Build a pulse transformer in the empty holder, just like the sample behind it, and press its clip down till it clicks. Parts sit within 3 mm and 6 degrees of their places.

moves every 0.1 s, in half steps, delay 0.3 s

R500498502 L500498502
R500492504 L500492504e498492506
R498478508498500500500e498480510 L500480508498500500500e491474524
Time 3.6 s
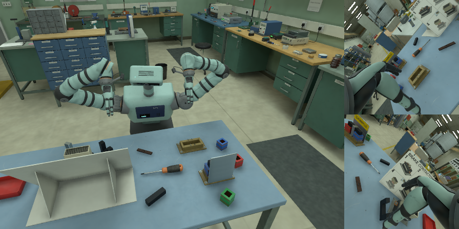C533 R422630467500600501514501401080t513490603i518589604m503590605e353622494 L517635501500600500486500599081t513510603i518411604m503410605e574619558

R498464510e495464518 L498464510e486454537
R498454510e497452522 L498454510e482438541
R498446506e499446520 L500446508e478430543
R500444502498500500500e501446518 L500444504498500500500e476428541
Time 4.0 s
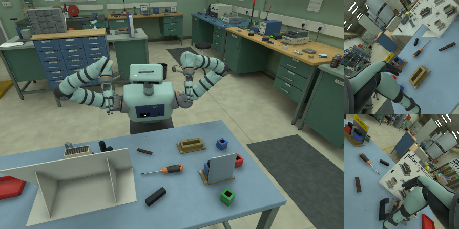C533 R422627467500600500514500401080t513490603i518589604m503590605e353619495 L517632501500600500486500599081t513510603i518411604m503410605e573617561

R500452500e499450518 L500452500e479434533
R500460500e497454516 L500460500e483440527
R500460500e499456514 L500462500e483440525
R500458500e499456514 L500460502e483440523
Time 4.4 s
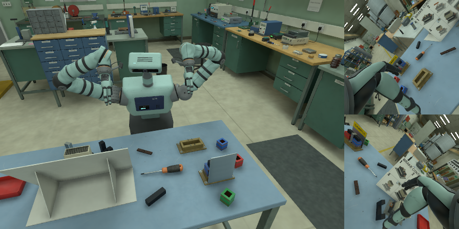C533 R422615469500600499514499401080t513490603i518589604m503590605e352607500 L517620502500600499486501599081t513510603i518411604m503410605e569602571

R500460502e499456512 L500460502e483440521
R500462502e499456512 L500460502e483440519
R500462500e499456512 L500460500e481440519
R500460500e501456512 L500458500500500500500e479440517
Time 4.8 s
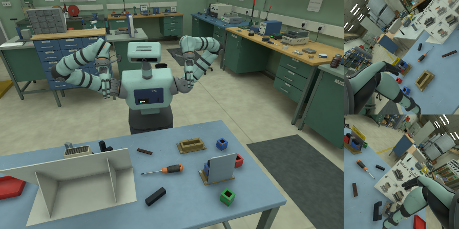C533 R422607468500600499514499401080t513490603i518589604m503590605e352596504 L517612502500600499486501599081t513510603i518411604m503410605e565589577

R500462498502500500500e502458510 L500462500e479442515
R500464498e502458510 L500464498e479442513
R500470498e498462510 L502470498500500500500e482444511
R500482498e498474506 L500482498e486456509
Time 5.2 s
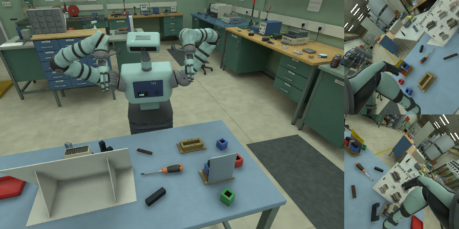C533 R422598468500600499514499401080t513490603i518589604m503590605e352586507 L517603502500600499486501599081t513510603i518411604m503410605e560575582

R500494498500500500500e498490500 L500494500500500500500e490478504
hold
hold
hold
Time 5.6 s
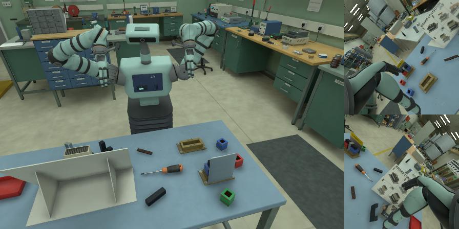C533 R422594467500600500514500401080t513490603i518589604m503590605e352578509 L517598501501600500486500599081t513510603i518411604m503410605e556563585

hold
R498504504500508500500t500504501i500497501m500496500
R498516500500518500500t500509501i500491501m500491500
R498524494500526500500t500511501i500489501m500488500
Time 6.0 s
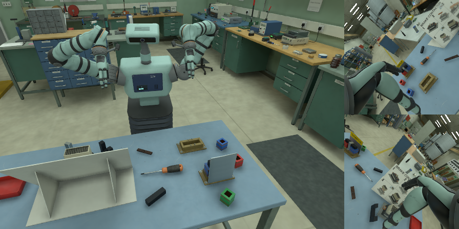C533 R422594466500600501514501401080t513490603i518589604m503590605e352578509 L518599500500600500486500599081t513510603i518411604m503410605e556563585

R498528492498530500500t500513500i500488500m500488500 L500498500
R498530492498532500500t500511500i500490500m500488500
R496532492500534500500t500504500i500499500m500497500
R496532494500534500500t500512500i500493500m500495500
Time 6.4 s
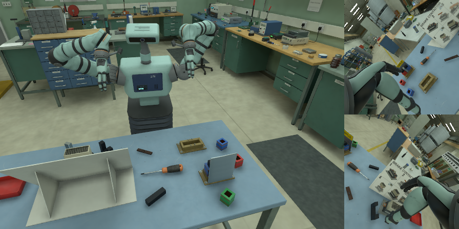C533 R421598466500600501501501400070t513498605i518580606m503581605e353578508 L517598501500600500486500599081t513510603i518411604m503410605e556563585

R496532494500534500500t500503500i500499500m500498500
R496534492500536500500t500503500i500497500m500495500
R496534492500536500500t500506499i500496499
R496534492498534500500t501522495i500486498m500493498
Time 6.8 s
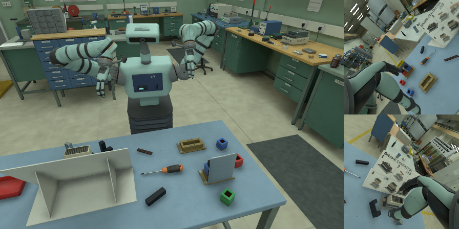C533 R421607463500600501472501404048t513511605i518571606m503571605e356578505 L517598500500600500486500599081t513510603i518411604m503410605e556563585

R498532492498534502500t500502500i500498500m500498500
R498532492500534502500t500492501m500501501
R496532492500534500500m500503501
R496534492500534500500e525498487
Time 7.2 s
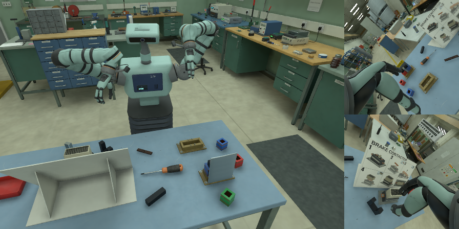C533 R420615461500600500447500415028t513523603i518562605m503565604e360578502 L517598500500600500486500599081t513510603i518411604m503410605e556563585

R496534492500534500500i500501500e526494489
R496532492500534500500t500499500e525498487
R496532492500534500500e525504483
R496534492498534500500e525506483
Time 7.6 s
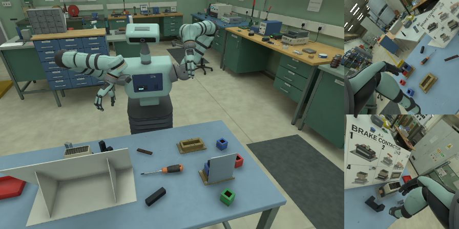C533 R420623459500600501429500430042t513512605i518567605m503568605e365578498 L517598500500600500486500599081t513510603i518411604m503410605e556563585

R496534492498534500500e527506483
R496532492500534500500
R496532492500534500500
R496534492500534500500
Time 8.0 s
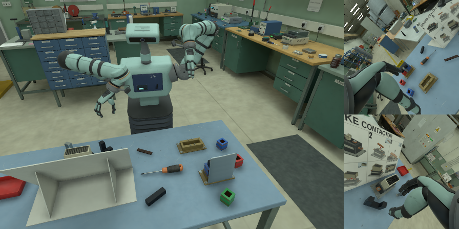C533 R419632456500600500411500454044t513511605i518567605m503568605e371578495 L517598500500600500486500599081t513510603i518411604m503410605e556563585

R496534492498534500500e523516483
R496534492498534500500e521516485
R496532492500534500500
R496532492500534500500
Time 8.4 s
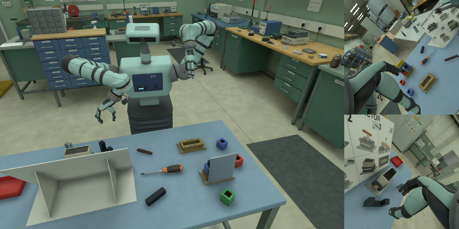C533 R418640453500600501402500480044t513511605i518567605m503568605e376582490 L518598500500600500486500599081t513510603i518411604m503410605e556563585

R494534492498534500500
R494534492498534500500
R496534492500534500500
R496534492500534500500
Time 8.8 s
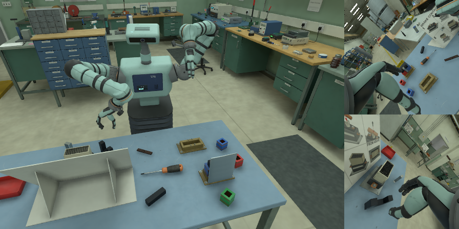C533 R417648451499600500400499507044t513511605i518567605m503568605e380586487 L518598500500600500486500599081t513510603i518411604m503410605e556563585

R496534492500534498500
R496534492498534498500
R496532492498534500500e512528489
R496530492500532500500e512526491
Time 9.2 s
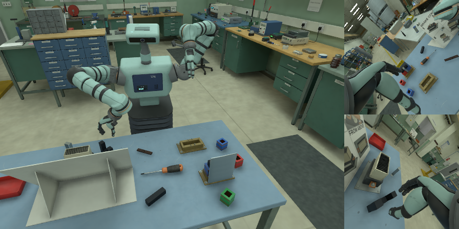C533 R417657449499600501406499534044t513511605i518567605m503568605e382593483 L518598500500600500486500599081t513510603i518411604m503410605e556563585

R496526494500528500500e508530490
R496522494498524500500
R496516496498518500500
R498508500500510500500
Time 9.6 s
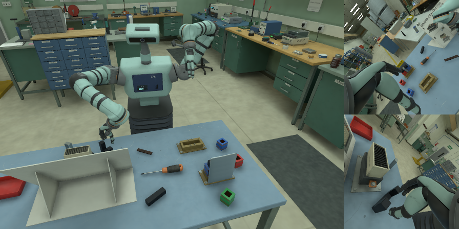C533 R416664447500600501416499554044t513511605i518567605m503568605e384600480 L517598500500600500486500599081t513510603i518411604m503410605e556563586

hold
hold
hold
hold
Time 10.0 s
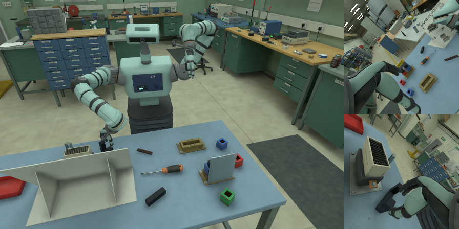C533 R416668445499600501425499566044t513511605i518567605m503568605e385605479 L517598500500600500486500599081t513510603i518411604m503410605e556563586

hold
R498494504
hold
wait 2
R498516500t500504500i500498500m500499500
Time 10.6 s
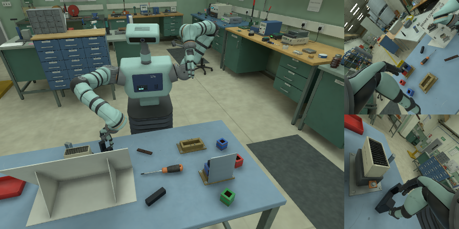C533 R416667446499600500424499565044t513511605i518567605m503568605e384605479 L518598500500600500486500599081t513510603i518411604m503410605e556563586

R496532500498500498500t501514498i500491499m500495499
R496538502t500505500i500497500m500498500
R498536502t500498500i500501500m500499500
R498532502
R498528502
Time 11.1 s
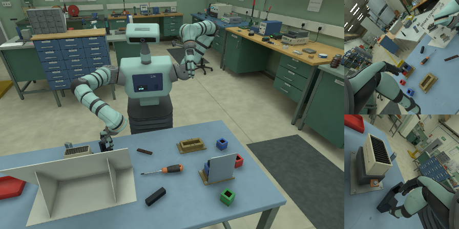C533 R415671445500600500424500565037t513515604i518564605m503566605e384607479 L518598501500600500486500599081t513510603i518411604m503410605e556563586

R500516502
hold
hold
hold
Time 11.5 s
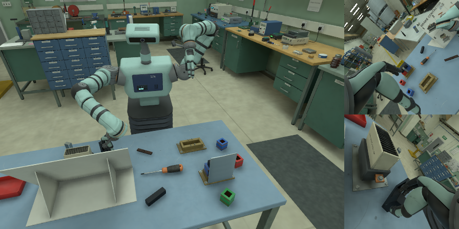C533 R415679445500600500424500565037t513515604i518565605m503565605e384613478 L517598500500600500486500599081t513510603i518411604m503410605e556563586

Rt500505500i500495500m500495500
Rt500511500i500489500m500489500
Rt500512500i500488500m500488500
Rt500503500i500498500m500499500
Rt501510497i500495498m500499499
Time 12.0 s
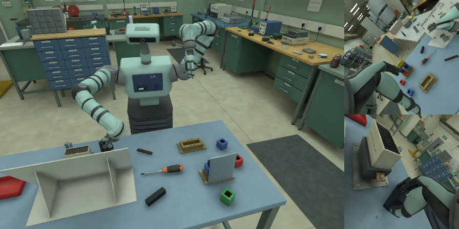C533 R415680445500600500424500565034t513516604i518563605m503563605e384613478 L517598500500600500486500599081t513510603i518411604m503410605e556563586

Rt502520493i499489496m500496498
Rt503526490i499485495m500493497
Ri499485495m500493497
Rt502525490i500482494m500491497
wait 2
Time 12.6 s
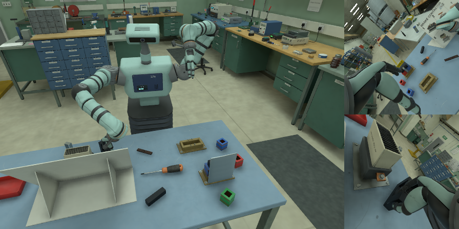C533 R415680445500600500424500565018t513524604i517555605m503556605e384613478 L518598500500600500486500599081t513510603i518411604m503410605e556563586

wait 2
R498470502
R500442504500498500500
R501426512502486502500
R501416520504476504500m501489495
R503432522504470506500
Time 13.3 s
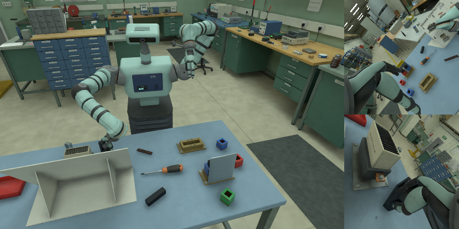C533 R415678445500600500424500566018t513525604i519555605m503556605e384612478 L517599500500600500486500599081t513510603i518411604m503410605e556563586

R503458522504468506500
R503476518502474506500
R501484512502484504500e504492500
R500490508502492502500e502500498
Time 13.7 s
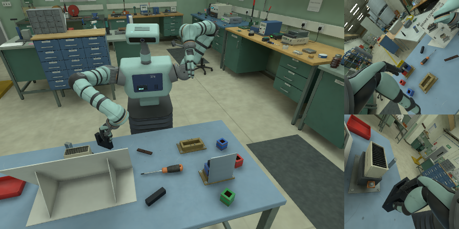C533 R416663448498600501415498553018t512525604i519555605m504557606e384599481 L517598501500600500486500599081t513510603i518411604m503410605e556563586

hold
Rt504524490i498481492
hold
hold
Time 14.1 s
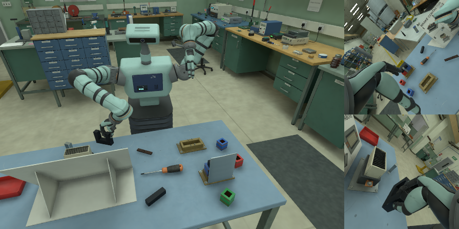C533 R416661451496600502408495540018t512525604i519555605m504557606e384596482 L518599500500600500486500599081t513510603i518411604m503410605e556563585

hold
B501503503
B502513513
B504526526
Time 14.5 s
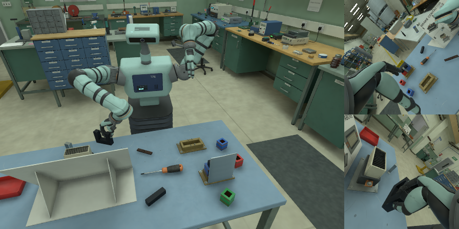C533 R416660451496600502408495540018t513525604i519555605m504556606e384596482 L517598500500600500486500599081t513510603i518411604m503410605e556563586

B506538537
B506548547
L515500506500500502500 B507555554
B508558557
